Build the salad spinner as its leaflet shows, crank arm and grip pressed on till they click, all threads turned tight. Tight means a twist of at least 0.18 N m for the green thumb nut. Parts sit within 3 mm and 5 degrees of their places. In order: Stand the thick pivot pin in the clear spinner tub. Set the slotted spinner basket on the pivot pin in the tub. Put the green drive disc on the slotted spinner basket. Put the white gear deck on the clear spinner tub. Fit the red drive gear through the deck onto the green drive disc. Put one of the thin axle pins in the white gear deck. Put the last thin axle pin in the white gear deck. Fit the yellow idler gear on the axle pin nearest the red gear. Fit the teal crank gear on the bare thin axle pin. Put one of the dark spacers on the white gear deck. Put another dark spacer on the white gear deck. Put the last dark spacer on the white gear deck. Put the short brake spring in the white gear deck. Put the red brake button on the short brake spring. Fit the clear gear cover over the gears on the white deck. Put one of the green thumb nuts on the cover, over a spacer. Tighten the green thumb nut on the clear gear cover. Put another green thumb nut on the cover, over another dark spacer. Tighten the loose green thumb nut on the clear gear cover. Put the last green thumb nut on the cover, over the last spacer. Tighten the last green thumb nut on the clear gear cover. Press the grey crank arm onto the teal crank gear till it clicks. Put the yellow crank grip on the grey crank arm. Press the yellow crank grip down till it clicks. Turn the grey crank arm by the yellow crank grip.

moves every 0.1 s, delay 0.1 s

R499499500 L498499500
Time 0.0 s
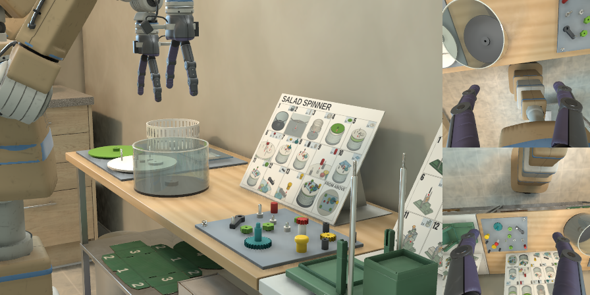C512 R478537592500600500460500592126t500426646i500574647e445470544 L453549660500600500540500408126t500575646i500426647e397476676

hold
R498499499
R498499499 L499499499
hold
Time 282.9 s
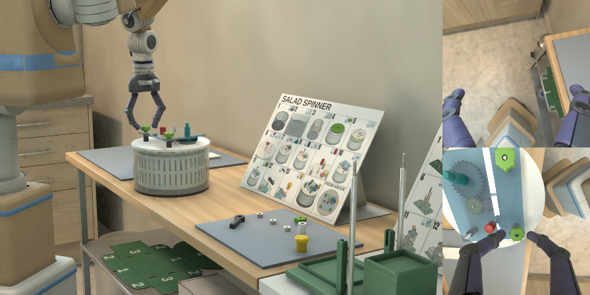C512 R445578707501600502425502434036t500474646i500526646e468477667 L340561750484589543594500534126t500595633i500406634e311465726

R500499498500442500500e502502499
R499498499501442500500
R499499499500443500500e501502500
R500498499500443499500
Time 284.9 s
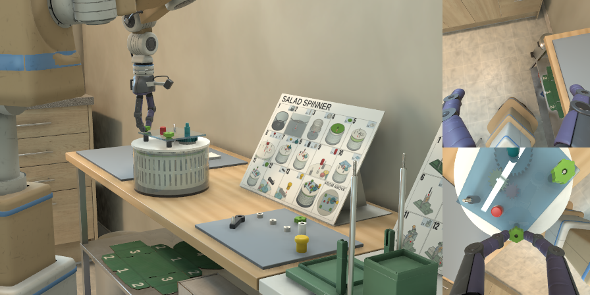C512 R444579707500600503448502415019t500482646i500518647e472485666 L340561750484589543594500534126t500595633i500406634e311465726

R500498498500557500500
R499499498500559500500t500516494e496503503
R499499498500558500500e496502503
R499498498500557500500e496500503
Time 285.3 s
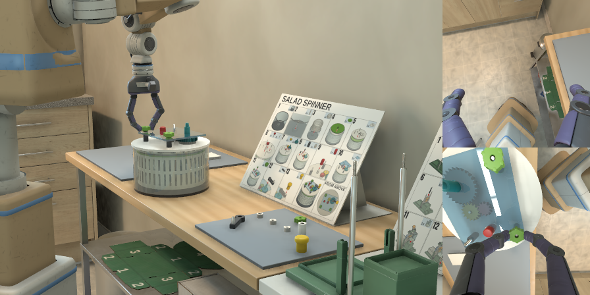C512 R444579707502600502402502482019t500483646i500518646e471486666 L340561750484589543594500534126t500595633i500406634e311466726

R500498499500557501500e495498503
R500498499500557501500e495498503
R499498499500558500500e496501503
R499499499500557500500e495501503
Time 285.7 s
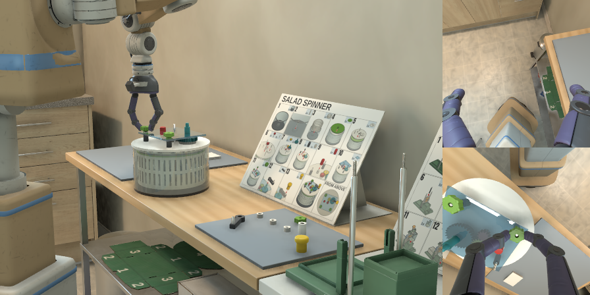C512 R444579707502600500420502560019t500483646i500518646e470486667 L340561750484589543594500534126t500595633i500406634e311465726

R499498499500558500500e497498502
R500498499500558501500
R500499499500557501500e498502501
R500499498500558500500
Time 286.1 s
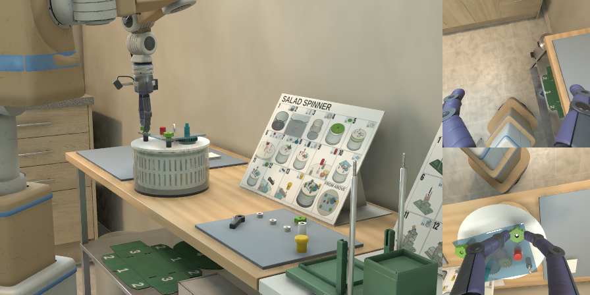C512 R444579707501600498490502599019t500483646i500518646e470486667 L340561750484589543594500534126t500595633i500406634e311466726

R500498498500554499500t500512495i500483493e499505501
R500498498500534500500t500504498i500494498
R500498499501514500500t500499500i500501500
Rt500497500i500503500
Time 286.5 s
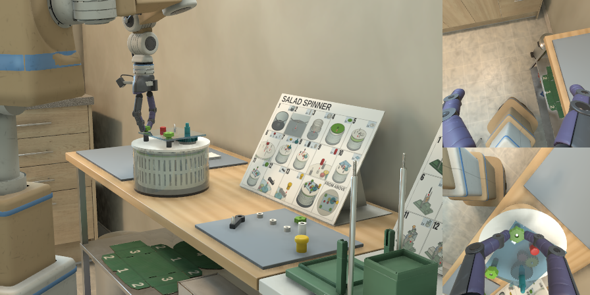C512 R444579707500600498541502591021t500482646i500520647e470487667 L340561750484589543594500534126t500595633i500406634e311465726

R499498498500500500500t500495500i500505500
Rt500491500i500507500
Rt500493500
Rt500496500i500502500
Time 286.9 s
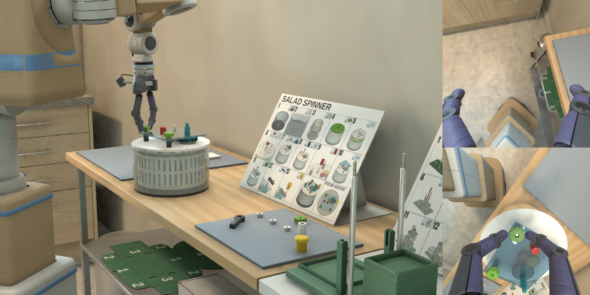C512 R444579707500600498541502591036t500474646i500526647e470487667 L340561750484589543594500534126t500595633i500406634e311465726

hold
R500498498t500501500
R500497498
R500497499
R500498499500496500500
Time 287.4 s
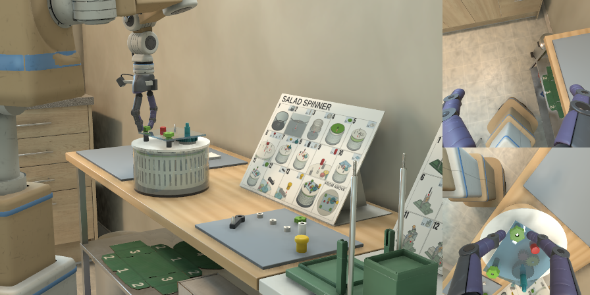C512 R444578707500600498541502591036t500474646i500526647e470487667 L340561750484589543594500534126t500595633i500406634e311465726

R499498499500477500500
R499498498500456500500
R499498499500445500500e493489503
R500498499500442500500
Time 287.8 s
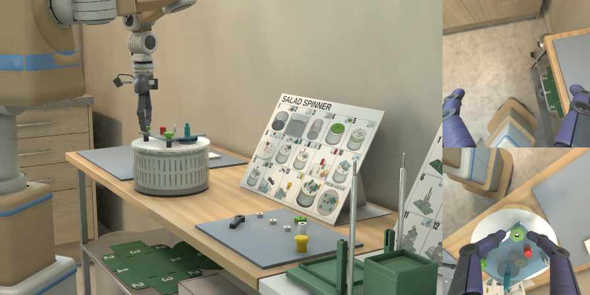C512 R444578707501600498490502599036t500474646i500526647e469484667 L340561750484589543594500534126t500595633i500406634e311466726

R500499499501441500500
R499499498501441500500e496490501
R500499498500443500500
R500498498500442499500
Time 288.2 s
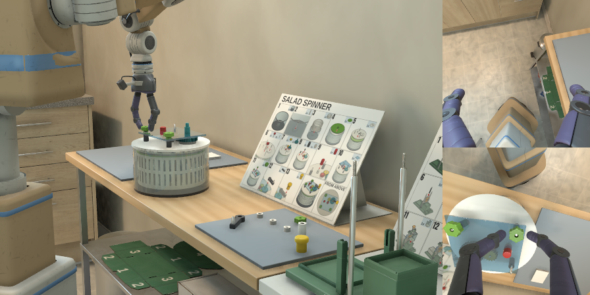C512 R444578707502600500419501558036t500474646i500526647e468479668 L340561750484589543594500534126t500595633i500406634e311465726

R500498499500442499500
R500498499500442500500
R499499498500443500500e499498500
R500499498500443500500e502501499
